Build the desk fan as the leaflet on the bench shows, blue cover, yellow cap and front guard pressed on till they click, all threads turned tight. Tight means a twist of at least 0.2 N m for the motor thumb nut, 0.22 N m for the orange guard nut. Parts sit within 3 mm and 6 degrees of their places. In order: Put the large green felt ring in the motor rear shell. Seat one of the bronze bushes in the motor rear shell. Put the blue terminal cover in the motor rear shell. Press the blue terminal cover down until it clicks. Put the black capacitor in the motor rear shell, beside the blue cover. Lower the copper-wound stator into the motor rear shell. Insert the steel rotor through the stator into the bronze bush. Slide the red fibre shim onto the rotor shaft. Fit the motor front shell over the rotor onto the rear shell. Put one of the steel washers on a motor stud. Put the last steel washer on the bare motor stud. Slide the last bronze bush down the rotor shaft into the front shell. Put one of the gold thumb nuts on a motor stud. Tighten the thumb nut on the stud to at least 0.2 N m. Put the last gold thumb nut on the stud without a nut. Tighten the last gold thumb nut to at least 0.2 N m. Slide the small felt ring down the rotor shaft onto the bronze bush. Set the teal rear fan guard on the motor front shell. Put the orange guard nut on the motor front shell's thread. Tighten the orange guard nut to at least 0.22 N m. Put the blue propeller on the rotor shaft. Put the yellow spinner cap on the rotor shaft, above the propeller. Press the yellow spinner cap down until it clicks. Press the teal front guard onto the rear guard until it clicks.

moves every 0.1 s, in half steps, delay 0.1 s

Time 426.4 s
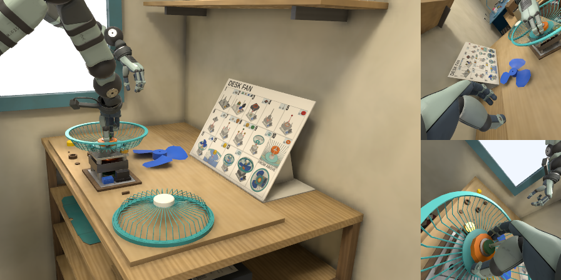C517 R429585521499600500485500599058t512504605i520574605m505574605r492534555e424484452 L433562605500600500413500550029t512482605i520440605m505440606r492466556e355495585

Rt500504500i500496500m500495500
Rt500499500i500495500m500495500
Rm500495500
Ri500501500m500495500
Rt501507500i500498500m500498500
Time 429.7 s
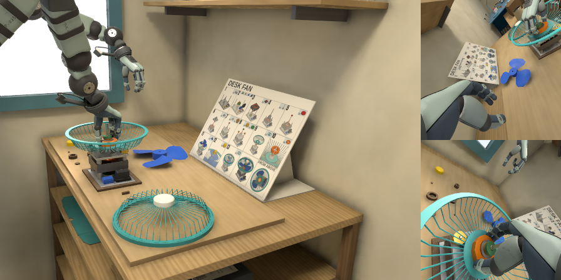C517 R429585522498600500545501589044t512509604i521566605m505566605r492536547e416478460 L433563605500600500413500550029t512482605i520440605m505440606r492466556e355495585

Rt506523496i497490498m499488496
Rt502508500i499496500m500496500
Rt500499500i501500500m501500500
Ri501501500m500501500
Ri500501500
Rt501500500i499501500m500501500
Rt500497500i500503500m500503500
Rt501494500i499507500m500507500r500499502
Ri499508500m500507500r500498505
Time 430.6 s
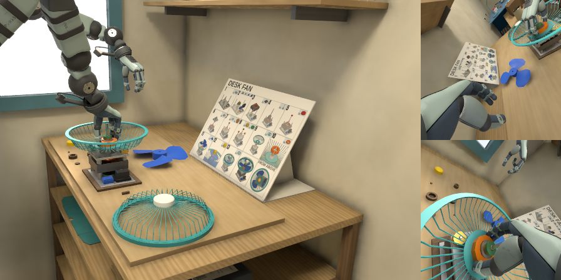C517 R429585522498600500546501589051t512506604i521569605m505570605r492536547e416478461 L433562605500600500413500550029t512482605i520440605m505440606r492466556e355495585

Rt501498500i499504500m500504500r500498505
Rt500501500r500499505
Rr500500504
hold
hold
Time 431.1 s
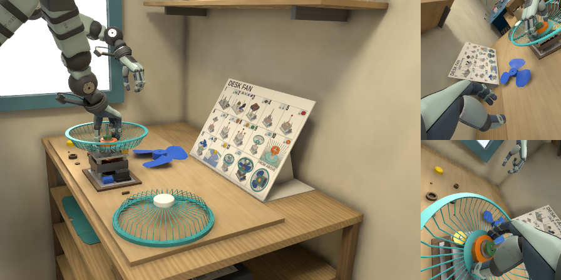C517 R429585522498600500546501589060t512503604i520575605m505575605r492534554e416478461 L433562605500600500413500550029t512482605i520440605m505440606r492466556e355495585

Li500499501m500501499
Lt500506501i499491502m499508495
Lt500517501i496481502m499517482
Lt500524499i495476499m500521467
Lt501522497i495481496m500514468
Li496490497
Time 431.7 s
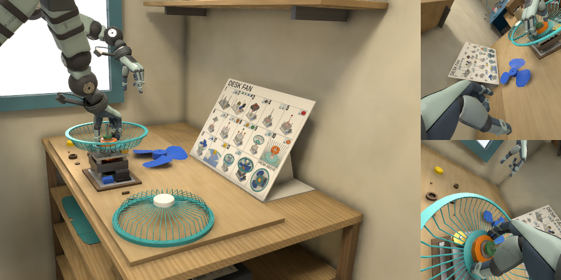C517 R429585522498600500546501589059t512503604i520575605m505575605r492534555e416478461 L433562605500600500413500550048t512501606i516418606m504461579r492466556e355495585

hold
Lm500500495
hold
Lt500501500
hold
Lt500498501
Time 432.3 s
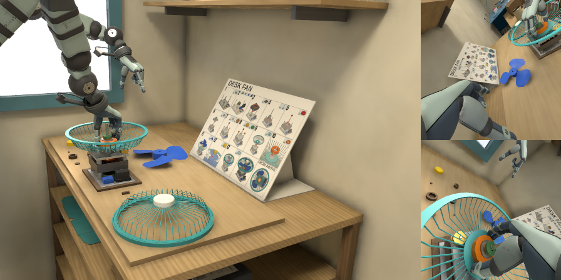C517 R429585522498600500546501589059t512503604i520575605m505575605r492534555e416478461 L433562605500600500413500550060t513510603i513411604m505463563r492466556e355495585

R502486498500502500500 L504506487t500491501i500504501
R505466495500504500500 L515518473500502500500t500489497i500507502
R527452491 L529534451500504500500t500490494i500509497
R558450484500504500500 L540546435500504500500t500494493i500510493
R587458478500506500500 L548554423500506500500t500497495i500508490
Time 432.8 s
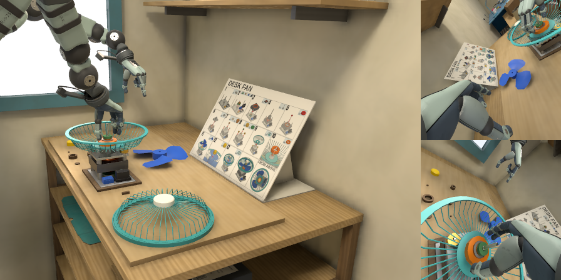C517 R431580521498600500547501588059t512503604i520575605m505575605r492534555e413475457 L437566600500600500414500551045t513499602i513419605m505463563r492466556e358496583

R603470475500506500500 L549556421502506500500t500496494i500503494
R609478474500506498500 L550558423502506500500t500497497i500501498
R609480474500506498500 L549556421t500491498i500507501m501500498r500500499
R607480474500506498500 L548556423500504498500t500499498i500501498m500500499r500499500
R607480474500506498500 L546554423500506498500t500496500i500505499m500500499r500500499
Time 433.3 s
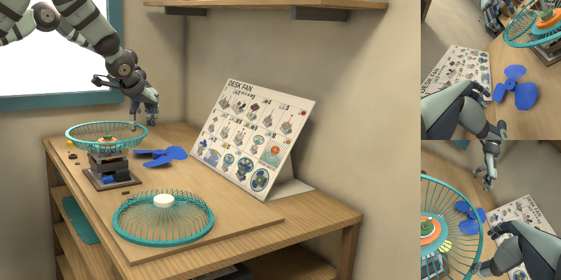C517 R458572515499600500552501585059t512503604i520575605m505575605r492534555e417477448 L450582580499600500417499555033t513492594i513428597m505463563r492466555e371504575

R605488477500506500500 L544556426500506500500t500490499i501511497m500500498r500500498
R605498477500506500500 L543556430500506500500t499502499i499498498m500500501r500500501
R584516481500506498500 L532556447m500500501r500500501
R551534490500504498500 L518552468500502498500
R522534496 L504534487i500497500
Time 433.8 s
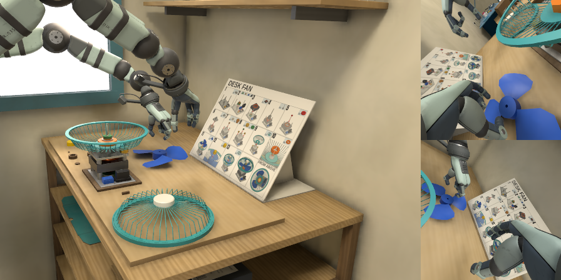C517 R486571509499600500557501582059t512503604i520575605m505575605r492534555e426486448 L462597561499600500419499559029t512490593i513431594m505463562r492466555e380520566

hold
L494498501
hold
hold
hold
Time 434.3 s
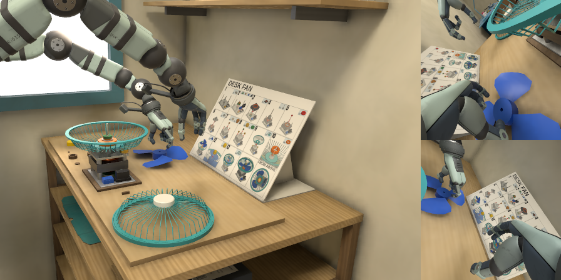C517 R489575509499600500557501582059t512503604i520575605m505575605r492534555e428490449 L463602560500600500420500560034t512492592i512428594m505463562r492466555e381524565

hold
R495498503 L494498501
R495496503 L494498501
hold
L496498501
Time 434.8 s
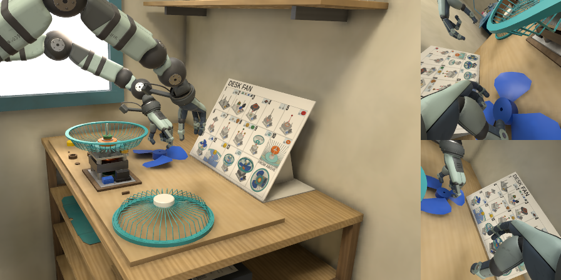C517 R489575509499600500557501582059t512503604i520575605m505575605r492534555e428490449 L463602560500600500420500559034t512492592i512428594m505463562r492466555e381524565

hold
L496500501
L496512501
L496522499500502500500
L494526499
L496524499
